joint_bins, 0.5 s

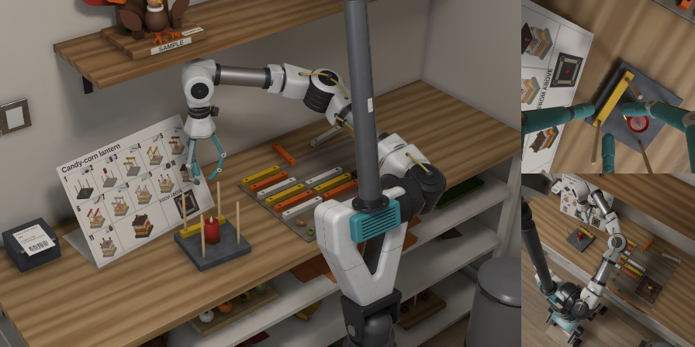R joints 123 -3 -87 63 -72 100 68, 542 189 193, 0 1 -100, -100 0 0, 35, tips 0 -24 199, 20 12 199, -20 12 199. Torso joints 187. Base. Camera -1100 1053 1482, 69 -45 -57, -54 -84 0

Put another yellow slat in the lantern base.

115 163 119 123 114 125 80 51 128 128 128 128 128 128 128 128 128 128 128 128 128
